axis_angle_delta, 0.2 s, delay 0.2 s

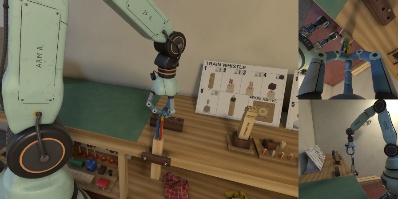R 326 -123 178, 0 0 -100, 49 -87 0, 3, tips 0 -9 131, 8 5 131, -8 5 132. Camera -173 -370 525, 75 47 -46, 54 -84 4

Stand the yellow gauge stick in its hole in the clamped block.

position: 0.0 0.0 -2.4; rotation: 0.02 -0.99 -0.11 0.2; gripper: 0.9; thumb: 0.0 1.7 -1.3; index: -2.2 -1.2 -2.2; middle: 2.2 -1.3 -2.3
